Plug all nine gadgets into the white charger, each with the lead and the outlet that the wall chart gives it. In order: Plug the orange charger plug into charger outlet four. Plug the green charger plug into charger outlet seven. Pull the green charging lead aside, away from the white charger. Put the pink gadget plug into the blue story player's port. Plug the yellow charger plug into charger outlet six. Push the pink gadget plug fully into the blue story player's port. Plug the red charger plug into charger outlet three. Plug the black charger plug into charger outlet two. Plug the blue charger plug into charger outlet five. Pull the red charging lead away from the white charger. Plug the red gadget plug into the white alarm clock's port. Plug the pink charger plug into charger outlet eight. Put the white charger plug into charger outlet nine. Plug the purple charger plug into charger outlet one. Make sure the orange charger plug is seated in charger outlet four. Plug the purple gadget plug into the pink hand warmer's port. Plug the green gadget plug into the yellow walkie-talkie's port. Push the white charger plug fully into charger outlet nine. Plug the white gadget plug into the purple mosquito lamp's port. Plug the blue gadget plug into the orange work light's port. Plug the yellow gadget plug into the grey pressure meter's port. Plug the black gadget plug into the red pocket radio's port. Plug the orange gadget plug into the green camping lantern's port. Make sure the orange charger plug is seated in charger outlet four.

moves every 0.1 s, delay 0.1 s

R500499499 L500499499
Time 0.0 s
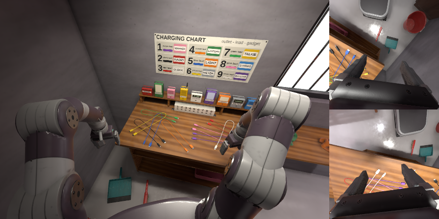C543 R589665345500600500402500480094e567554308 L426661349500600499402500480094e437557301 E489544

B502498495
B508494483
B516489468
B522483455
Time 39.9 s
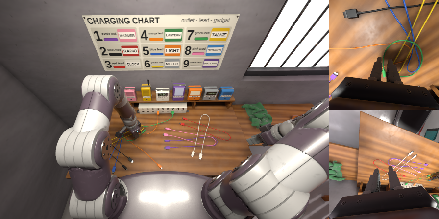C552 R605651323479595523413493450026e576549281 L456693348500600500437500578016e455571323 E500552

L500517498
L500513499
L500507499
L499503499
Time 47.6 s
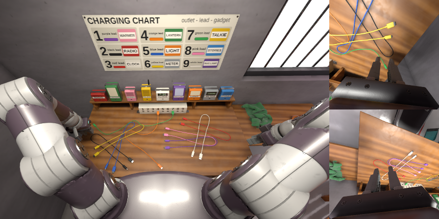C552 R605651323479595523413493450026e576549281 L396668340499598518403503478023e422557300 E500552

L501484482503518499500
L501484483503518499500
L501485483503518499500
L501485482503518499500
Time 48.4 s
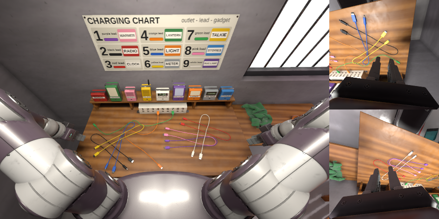C552 R605651323479595523413493450026e576549281 L397654325516595525407506536023e425548283 E500552

L501490489501512499500
L500494494500507499500
L500497497500504499500
L500499498
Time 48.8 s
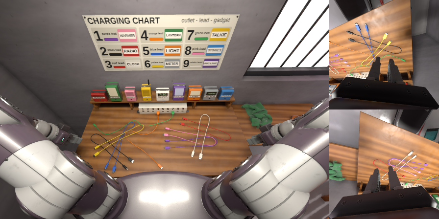C552 R605651323479595523413493450026e576549281 L397651322520595524412507548023e425547281 E500552

L500499499
hold
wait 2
R493502502500499500500
R485505506500497500503
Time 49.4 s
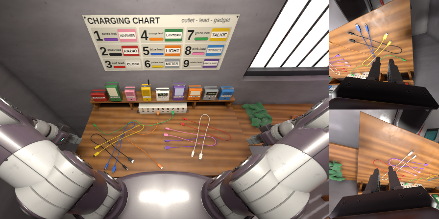C552 R604651323479595523414493450026e575549281 L397651321521595524413507548023e425547281 E500552

R474510511501494499500
R465514515501492499500
R460515517500491500500
R457515518501490500500
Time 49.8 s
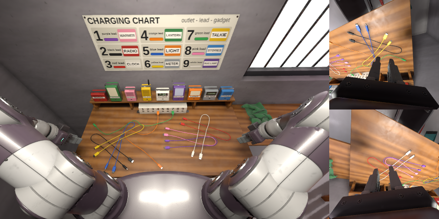C552 R592656329478595521419494442029e571550285 L397651321520595524412507548023e425547281 E500552

R456516518501489500500
R456515518501490500500
R456513519502490500500
R455512519502489500500
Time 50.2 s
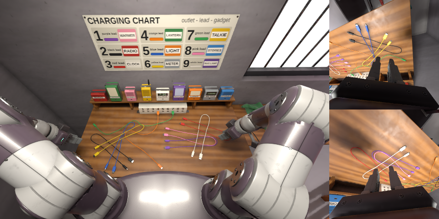C552 R572663337476595518429495430029e565553292 L397651321520595524412507548023e425547281 E500552

R455512519501490500500
R456512519501490500500
R455511519502490501500
R455511519502490501500
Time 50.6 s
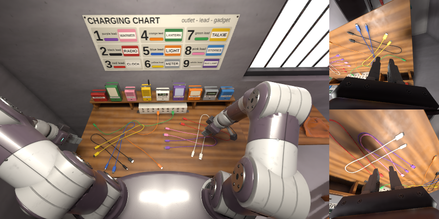C552 R552669345475596515441497419029e557557301 L397651321520595524412507548023e425547281 E500552

R455511519501490500500
R456511519501490500500
R456511519502490501500
R456511519502490501500
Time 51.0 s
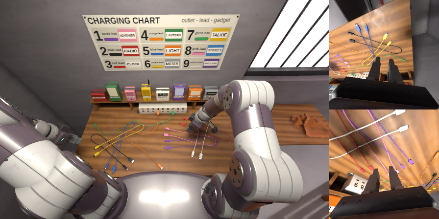C552 R532675354473596511454498411029e547563309 L397651321520595524412507548023e426547281 E500552

R456511519501490501500
R457514518501489501500
R464519516502490501500
R472524512502491501500
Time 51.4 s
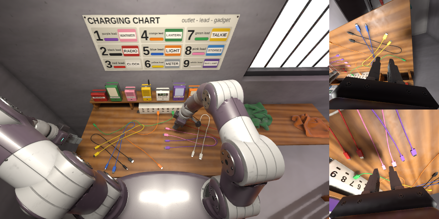C552 R513681362472596508469499405029e537572318 L398651321520595524412507548023e426547280 E500552

R483521507502493501500
R492515503501496501500
R498508501
R500502501
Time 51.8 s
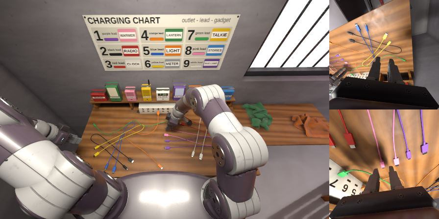C552 R506690364471595506478499403029e534579321 L398651321521595524412507548023e426547280 E500552

R501500500501500500500
hold
hold
R501504500
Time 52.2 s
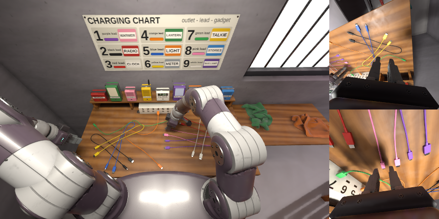C552 R506690365471595507478500402029e534579321 L398651321521595524413507548023e426547280 E500552

R502510500500500501496
R503514501
R504516501 L501499499
R503512499
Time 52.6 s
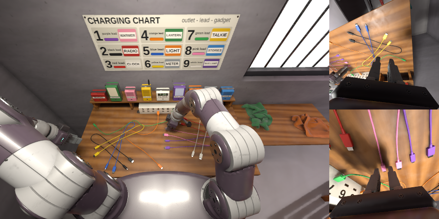C552 R506696365470595506478500402025e534585323 L397651321521595524413507548023e426547280 E500552

R501507499
hold
R501500499
hold
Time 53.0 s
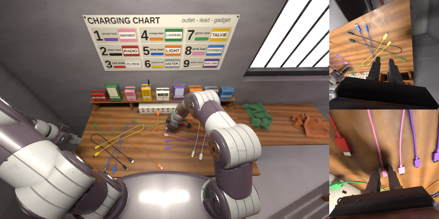C552 R507699365470595507478500402025e534586324 L397651321521595524413507548023e426547280 E500552

R501499499500500500475
hold
hold
hold
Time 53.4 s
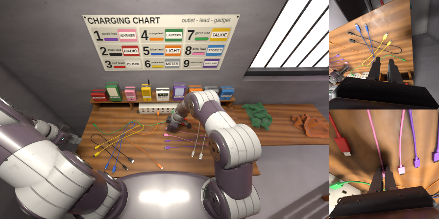C552 R507699365470595506478500402012e534586324 L397651321521595524413507548023e426547280 E500552

hold
hold
R501495499
R501489500
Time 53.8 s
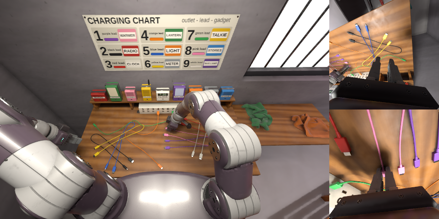C552 R507698365470595506478500402012e534586324 L397651321521595524413507548023e426547280 E500552

R503479500500503500500
R506470500500506500500
R511466501500511500500
R519465504500515500500
